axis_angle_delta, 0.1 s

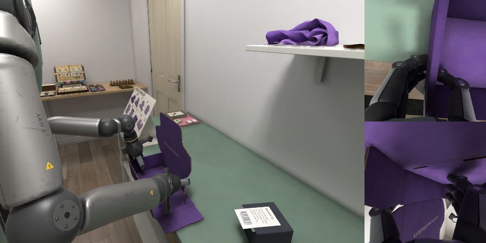R 485 -94 43, 55 63 -55, -81 57 -15, 89, tips 0 -54 145, 23 53 146, 0 52 147, -23 53 147. L 426 117 21, 21 0 -98, -5 -100 -1, 6, tips 0 20 142, 23 -3 146, 0 -3 146, -23 -4 146. Base. Camera 133 -746 591, 48 80 -36, 85 -52 -1

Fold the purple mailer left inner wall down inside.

right position: 0.0 0.0 -1.2; rotation: -0.57 -0.75 -0.34 2.6; gripper: 8.7; thumb: 0.0 0.2 0.0; index: 0.0 -0.2 0.2; middle: 0.0 0.0 0.0; ring: 0.0 0.0 0.0
left position: 0.1 -0.6 0.7; rotation: -0.58 0.01 -0.81 0.5; gripper: 0.0; thumb: 0.0 -0.4 -0.1; index: 0.0 0.8 -0.4; middle: 0.0 0.8 -0.3; ring: 0.0 0.8 -0.4
base: 0.0 0.0 0.0
